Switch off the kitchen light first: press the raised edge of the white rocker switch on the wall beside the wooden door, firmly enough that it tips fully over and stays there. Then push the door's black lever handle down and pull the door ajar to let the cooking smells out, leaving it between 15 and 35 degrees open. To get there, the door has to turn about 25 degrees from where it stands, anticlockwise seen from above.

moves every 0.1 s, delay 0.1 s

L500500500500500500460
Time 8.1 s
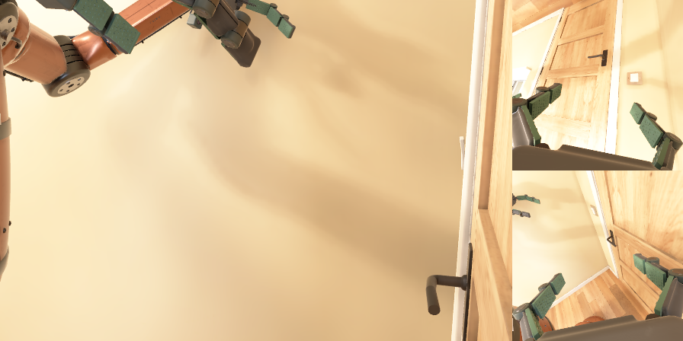C510 R483498394549554569579507439138e408507287 L502491543559558443574491567138e395507579

L505503499502501499460
L512507498505502498460
L526516497509504495460
L541525496514506492460
L552533495518508490460
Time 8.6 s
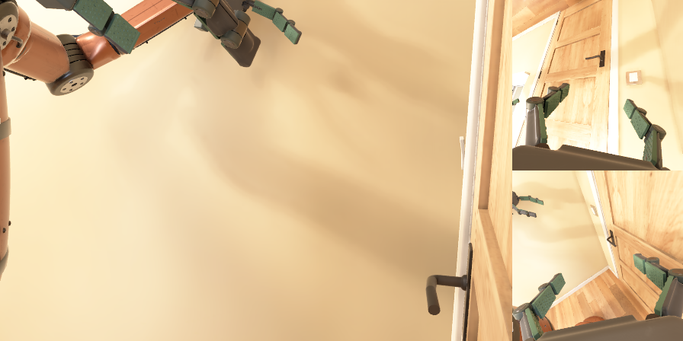C510 R483498394549554569579506439138e408507287 L507494543559559445575485564111e397506579

L557537495521508489460
L559539495521509488460
R499500499 L559539495522509488460
L559540496522509488460
L559539496522508488460
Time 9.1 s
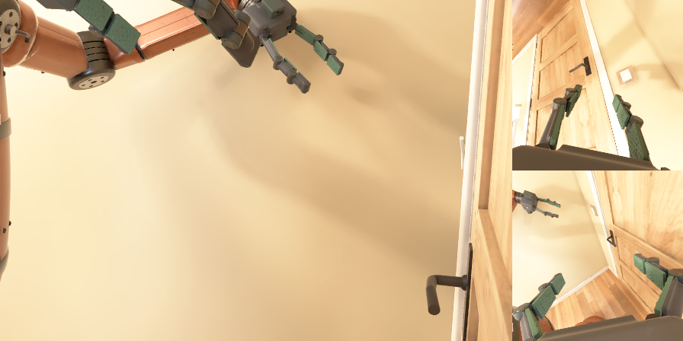C510 R483498394549554569579506439138e409507287 L529509541561564454578458546066e409503579

L559539496521508487460
L559539495521508487460
L560538495522509487460
L561537494522509487466
L562534493522509487500
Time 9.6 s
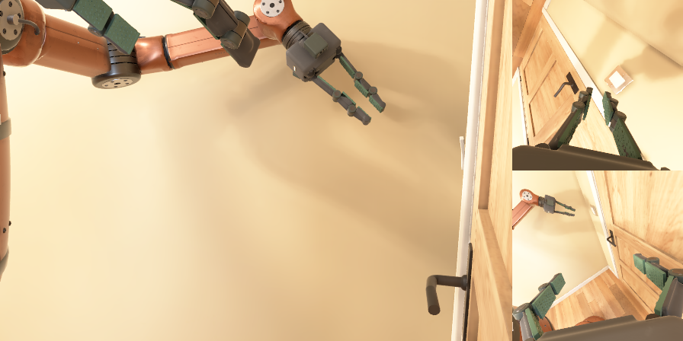C510 R483498394549554569579506439138e408507287 L553525539567566466574436520021e424503575

L562532492522509488500
L561527490521508488500
L557521489519507489500
L547514490515506491500
L535507491511504493500
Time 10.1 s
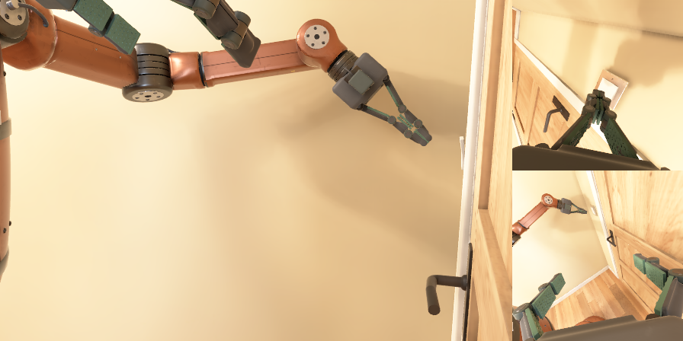C510 R483498394549554569579506439138e408507287 L578537536573563475563423491000e443509565

L521503494507503496500
L511500497504501497500
L504500499
hold
hold
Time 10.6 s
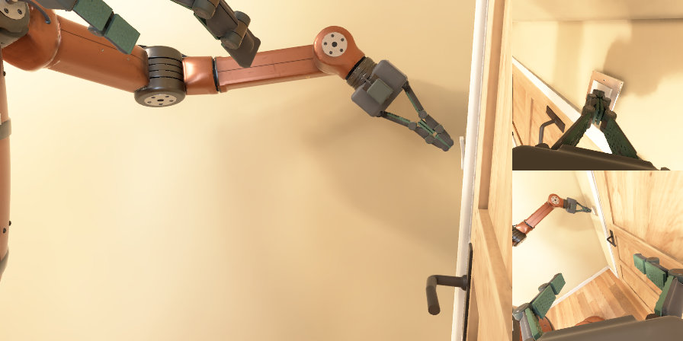C510 R483498394549554569579507439138e408507287 L585538534576561478559421483000e450511560

hold
hold
L502499499
L504500499
L505500498
L506500498
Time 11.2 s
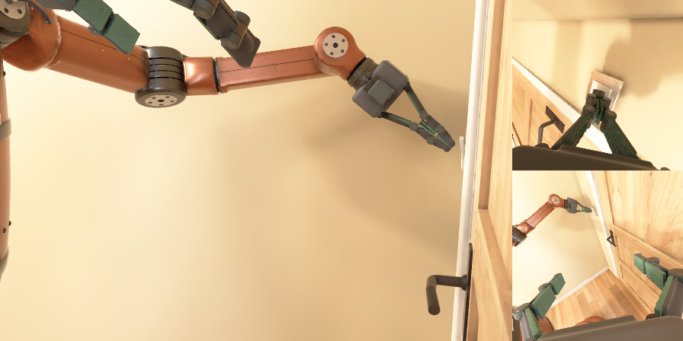C510 R483498394549554569579507439138e408507287 L586538534576561478559421483000e450511560

L506499498
L506499498
L506500498
L506499498
L506499498
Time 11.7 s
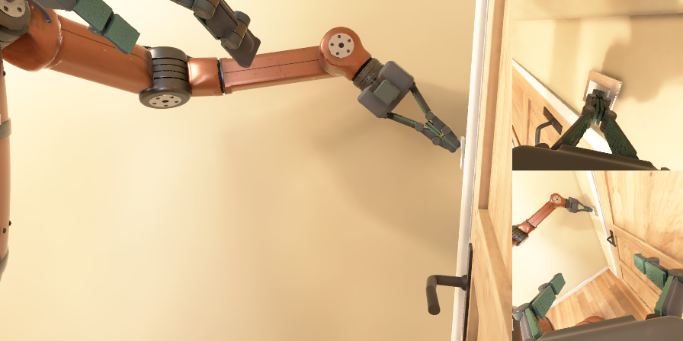C510 R483498394549554569579507439138e408507287 L588538533576561478559421483000e453511558

L506500498
L507500497
L500500500
hold
hold
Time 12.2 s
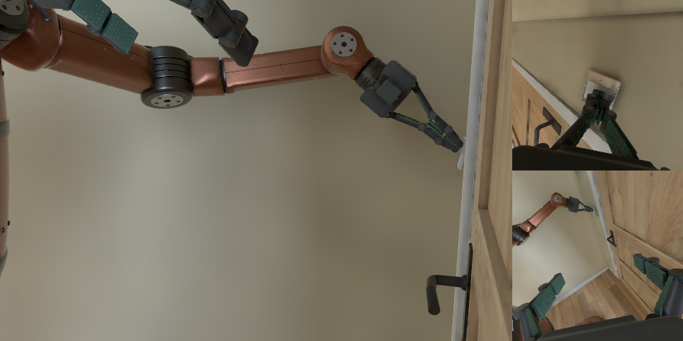C510 R483498394549554569579506439138e408507287 L589538533576562478559421483000e454511557

R500500500 L500500500
hold
hold
L495502497499501501500
L487505494498503502500
L475513486496506503500
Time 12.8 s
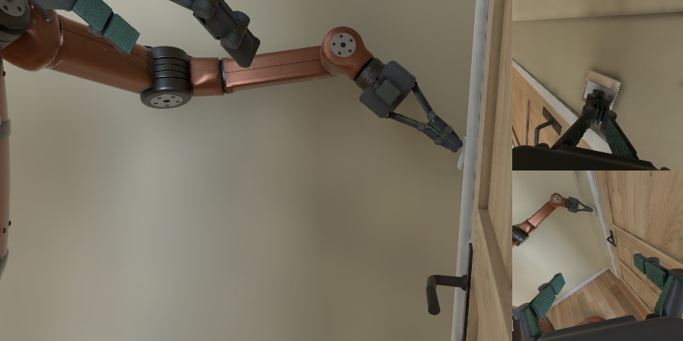C510 R483498394549554569579507439138e408507287 L589538533576561478559421483000e453511557

L464520477493508504540
L458527465491511506540
L458533455490512507540
L462536448489514508540
L466539443489514508535
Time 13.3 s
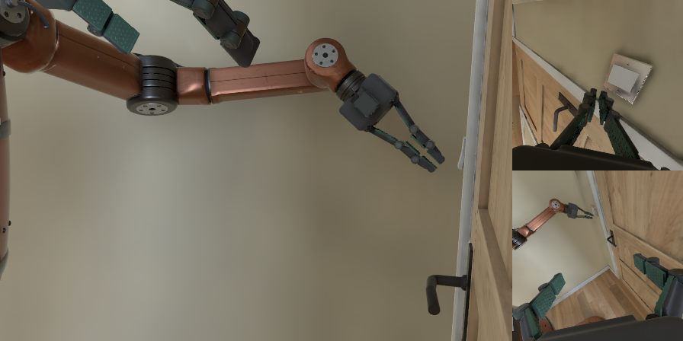C510 R483498394549554569579507439138e408507287 L576546523569563465562423483013e446516561

R500500499 L471539441489514508500
L475540440489514508500e503535478
L479540438488514508500
L484540437488514508500
L489541437489514508500
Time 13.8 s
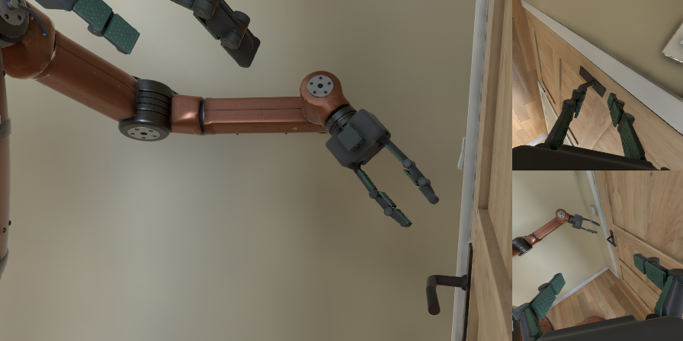C510 R483498394549554569579507439138e408507287 L564562500553563443567428482048e445529555

L494541437489514508500
L500540439491512507500
L505538443492510506500
L509533451495507504500
L510527460497503502460
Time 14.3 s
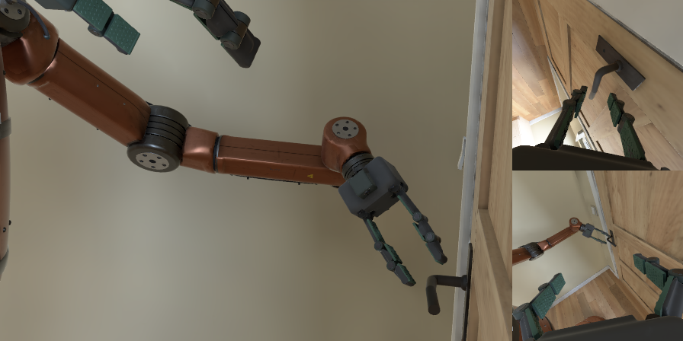C510 R483498394549554569579507439138e408507287 L562579476535558426571432480048e454540538

L508520472499501500460
L506513482500500500460
L503507491501500500460
hold
hold
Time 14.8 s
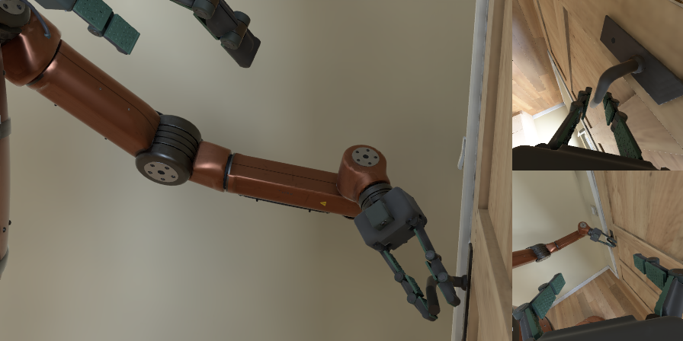C510 R483498394549554569579506439138e408507287 L566587464531557424571433479024e459543528

hold
hold
L502500499503499498500
L502503500506499497500
L502508500512499495500
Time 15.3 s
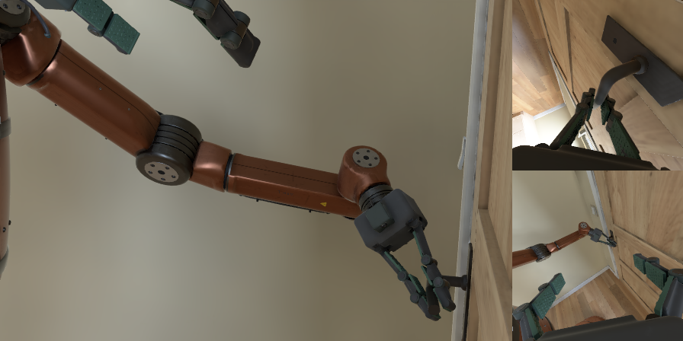C510 R483498394549554569579507439138e408507287 L565588464531558424572434478014e459543528

L502512501518500494500
L503515502522500493500
L503516503523500493500
L503516504524500493500e507487507
L503516505524500493500
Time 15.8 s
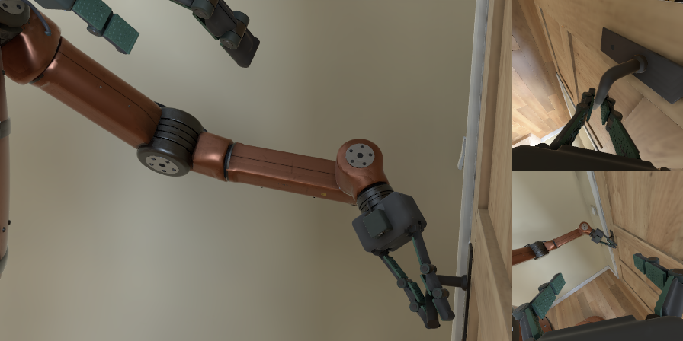C510 R483498394549554569579506439138e408507287 L565592465536571440567435464014e460539532

L504516506524500493500
L504515507524500493500
L504513507521500494500
L503510506516500495500
L498506504510500497500
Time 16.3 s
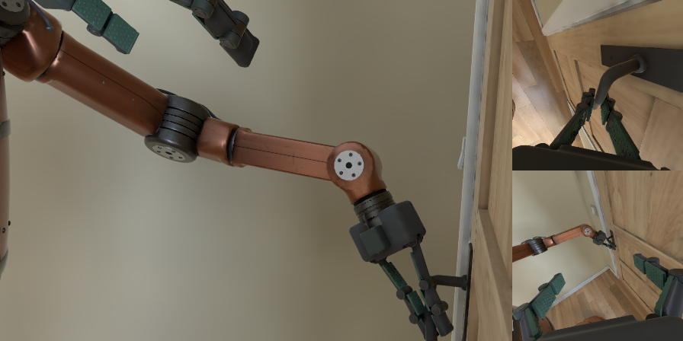C510 R483498394549554569579506439138e408507287 L566598467543583465562444444014e463533534

L490503504505499498500
L475501504501496500500
L458500506498494501500
L443498505494491502500
L434495503489490503500
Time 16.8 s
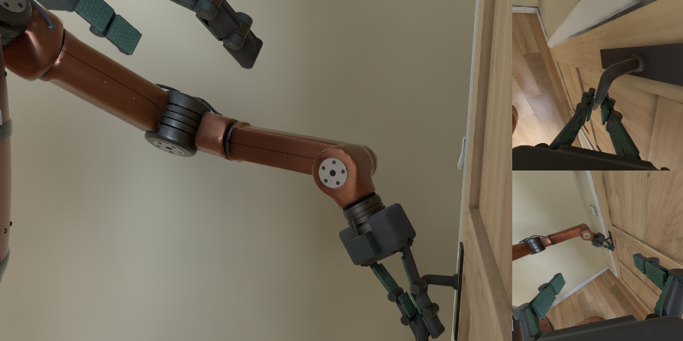C510 R484499394549554569579507439138e408507287 L562599469547584473562446443014e461532539

L431492499483490504500e450505541
L432490496479491504500
L434488494477491504500
L436487493476491503500
L436487491476491502500
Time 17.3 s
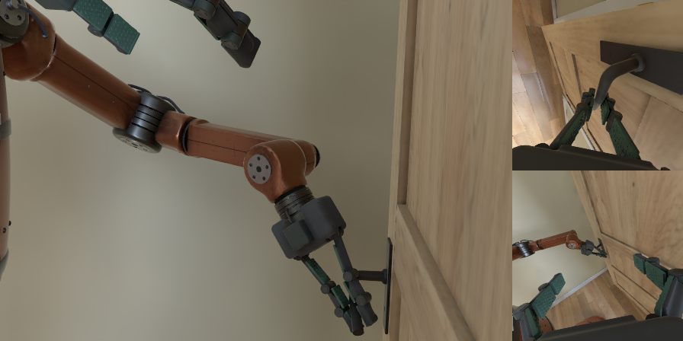C510 R483498394549554569579507439138e408507287 L536595469549578462571439465014e442533555

L436486490476491501500
L434487489477490500500
L434488487479490500500e427516512
L439490487484490500500e430520504
L447493488488492500500e437522497
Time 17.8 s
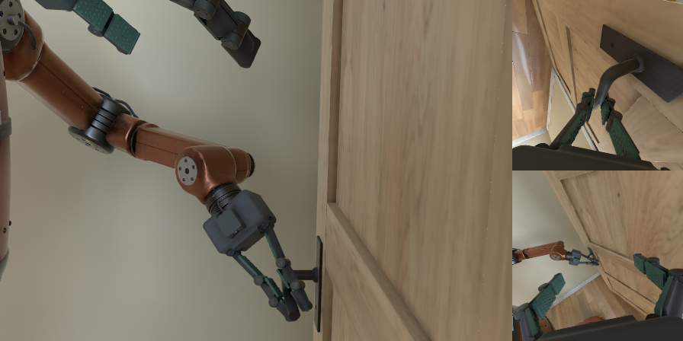C510 R483498394549554569579507439138e408507287 L511590466555565447574433496014e416535565

L462496490493494500500e453518494
L476498492496496500500e469512494
L488499495
hold
hold
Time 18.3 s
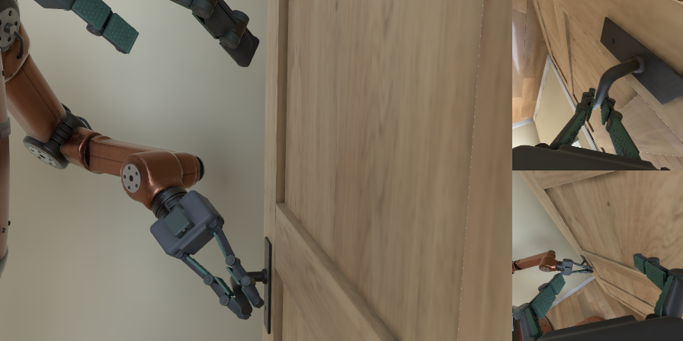C510 R483498394549554569579507439138e408507287 L495588463561559447574433509014e397542563

hold
L499500498500500500540
L498499499500500500540
L495495503500500500540
L490490508500500500540
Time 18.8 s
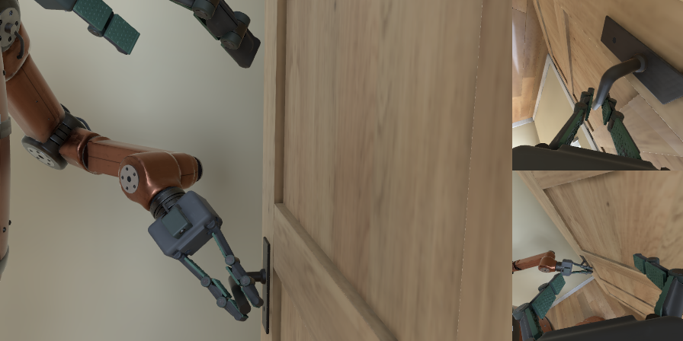C510 R483498394549554569579507439138e408507287 L495588462561559446573433509022e396542563

L481481517500500500540
L473474524
L467468529
L466467530
L471472524
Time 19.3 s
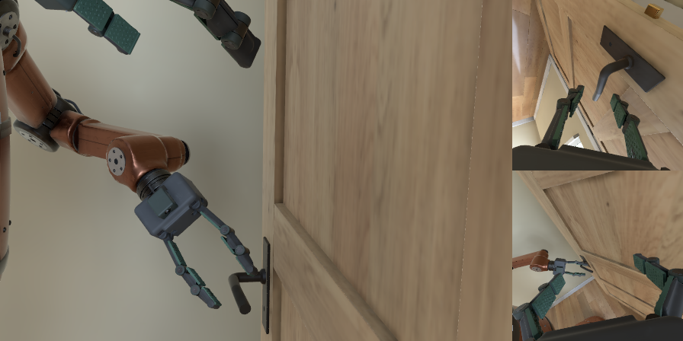C510 R483498394549554569579507439138e408507287 L487580469561559447574433509066e389532569

L479480518
L489489510
hold
hold
L499499500
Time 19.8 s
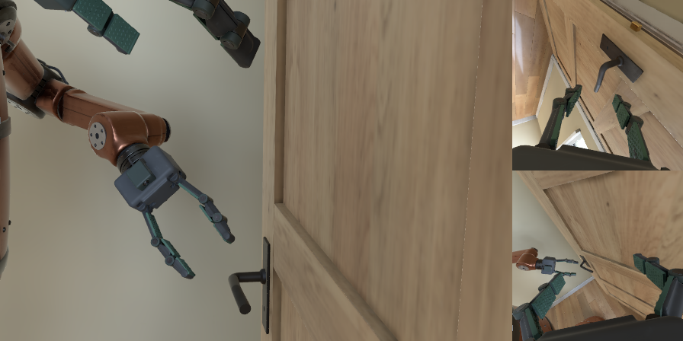C510 R483498394549554569579507439138e408507287 L479572476560559446574433509070e381518575

hold
hold
L500500500
hold
hold
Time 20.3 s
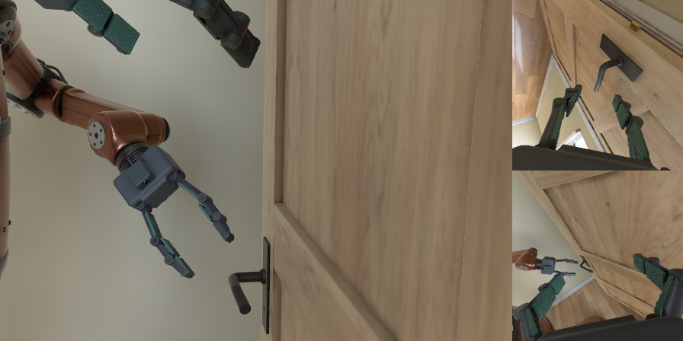C510 R483498394549554569579507439138e408507287 L479572476561559446573433509070e381518575

hold
hold
hold
hold
hold
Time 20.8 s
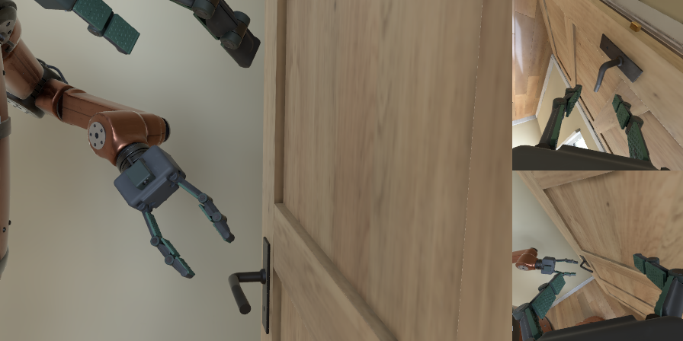C510 R483498394549554569579507439138e408507287 L479572477561559446573433509070e381518575

done
